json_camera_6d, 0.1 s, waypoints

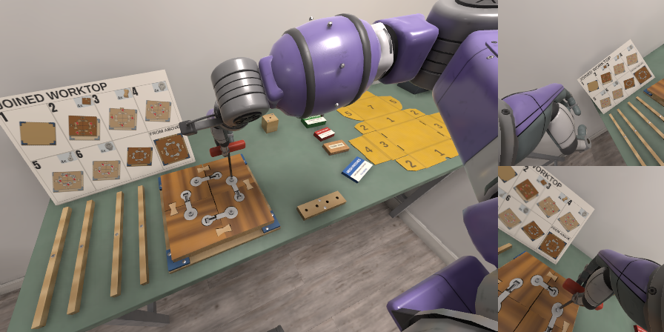R -65 -47 469, 0 63 78, -38 -72 58, 13, tips 15 30 125, 20 58 126, 4 59 125, -12 59 121. L -495 5 124, 0 65 76, 38 70 -61, 12, tips 18 -28 106, 18 -66 108, 6 -43 74, -10 -40 65. Base. Head -22 49. Camera 505, 0 -65 -76
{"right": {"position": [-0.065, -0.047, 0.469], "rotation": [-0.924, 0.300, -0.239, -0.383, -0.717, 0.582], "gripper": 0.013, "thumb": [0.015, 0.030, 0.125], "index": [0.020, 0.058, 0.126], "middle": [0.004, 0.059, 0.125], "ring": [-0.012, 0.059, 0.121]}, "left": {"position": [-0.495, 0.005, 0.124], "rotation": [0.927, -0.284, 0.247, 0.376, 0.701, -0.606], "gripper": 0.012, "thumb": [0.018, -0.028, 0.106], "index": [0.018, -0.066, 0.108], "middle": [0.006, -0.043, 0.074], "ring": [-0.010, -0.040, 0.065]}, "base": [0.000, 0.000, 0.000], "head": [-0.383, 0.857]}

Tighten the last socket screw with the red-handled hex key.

{"right": {"position": [-0.065, -0.044, 0.472], "rotation": [-0.927, 0.293, -0.233, -0.374, -0.720, 0.584], "gripper": 0.000, "thumb": [0.017, 0.048, 0.119], "index": [0.020, 0.044, 0.120], "middle": [0.004, 0.058, 0.125], "ring": [-0.012, 0.058, 0.122]}, "left": {"position": [-0.495, 0.005, 0.124], "rotation": [0.927, -0.284, 0.247, 0.376, 0.701, -0.606], "gripper": 0.012, "thumb": [0.018, -0.027, 0.107], "index": [0.018, -0.065, 0.108], "middle": [0.006, -0.044, 0.073], "ring": [-0.010, -0.040, 0.065]}, "base": [0.000, 0.000, 0.000], "head": [-0.381, 0.857]}
